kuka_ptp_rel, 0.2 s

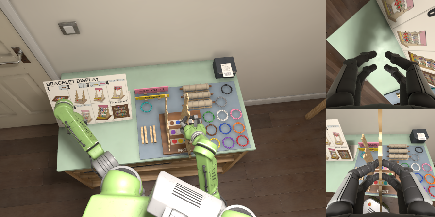R joints -34 -32 89 87 37 -117 134, 474 61 307, 63 40 -66, 50 -87 -4, 0, tips 19 -7 146, 18 8 146, -18 7 146, -18 -8 146. L joints 59 -1 77 38 116 153 -132, 321 594 125, 0 0 -100, 99 -15 0, 18, tips 18 17 146, 18 -17 147, -18 -17 147, -18 17 147. Torso joints 668. Base. Camera -11 29 1474, 40 13 -91, 32 -95 1

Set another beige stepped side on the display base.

R: PTP_REL {A1 4.45, A2 1.03, A3 -6.51, A4 1.14, A5 -2.21, A6 8.52, A7 -6.94}
L: PTP_REL {A1 0.01, A2 -0.05, A3 0.06, A4 0.01, A5 -0.01, A6 0.02, A7 -0.02}
L: GRIP(18.4)
